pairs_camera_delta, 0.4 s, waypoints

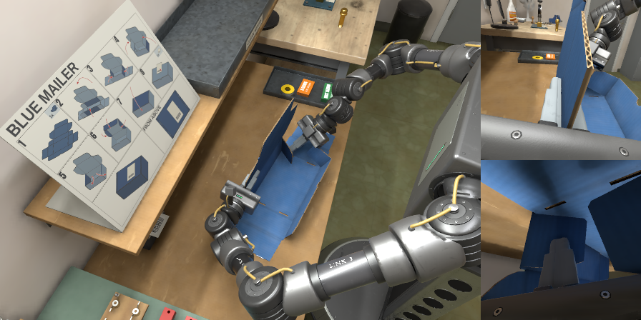R 186 -41 1291, -67 60 45, 52 80 -29, 0. L 44 42 1120, 47 -71 52, 88 45 -18, 3. Base. Camera 1073, 0 -59 -80

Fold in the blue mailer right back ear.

R: position x=-40 y=+9 z=-10 rotation rx=+7.2 ry=+1.4 rz=+1.0 | L: position x=-1 y=+1 z=+2 rotation rx=-0.2 ry=-0.4 rz=+0.0 grip=-2 | base forward=+0 left=+0 turn_left=+0.0
